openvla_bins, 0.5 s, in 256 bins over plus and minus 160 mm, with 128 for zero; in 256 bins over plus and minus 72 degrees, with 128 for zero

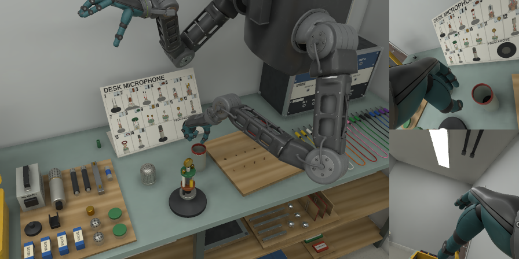R -258 -280 959, -58 80 -12, -57 -51 -64, 96, tips 15 -12 123, 21 106 124, 4 106 125, -13 107 122. L 9 34 1281, -4 78 63, 90 30 -31, 30, tips 15 -25 124, 24 -68 125, 6 -71 125, -10 -40 66. Base. Camera 1009, 2 -78 -62

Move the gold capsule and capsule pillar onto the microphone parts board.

128 128 128 128 128 128 255 128 128 128 128 128 128 128 128 128 128 128 128 121 130 79 128 140 140 33 129 123 127 128 132 127 128 131 127 128 128 127 128 128 128
